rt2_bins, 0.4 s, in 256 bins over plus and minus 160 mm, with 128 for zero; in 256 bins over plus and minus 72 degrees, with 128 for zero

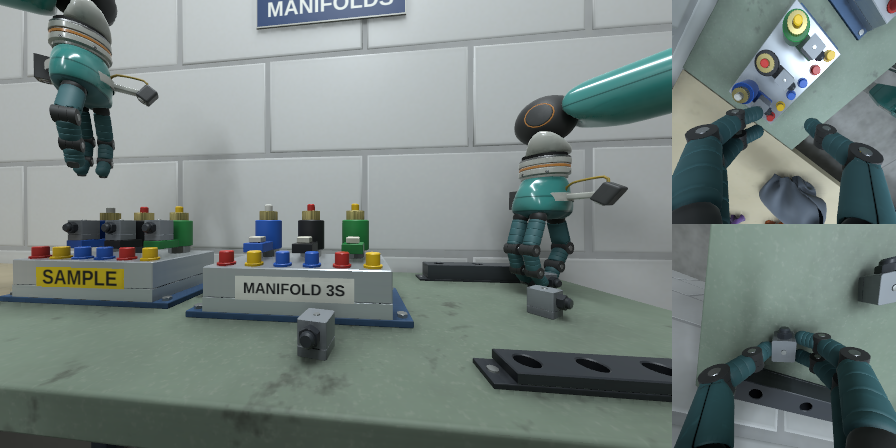R 559 -270 27, 0 1 -100, -40 92 1, 22, tips 0 -20 146, 12 20 146, -12 17 147. L 463 397 194, 1 0 -100, -77 -63 -1, 45, tips 0 31 145, 12 -31 147, -12 -31 146. Base. Head 6 0. Camera 183 9 106, 99 10 0, 10 -99 0

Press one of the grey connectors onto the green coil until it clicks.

0 128 128 139 128 128 128 245 128 132 126 128 123 127 128 124 127 128 128 128 128 128 128 163 128 128 128 128 128 128 128 128 128 128 128 128 128 128
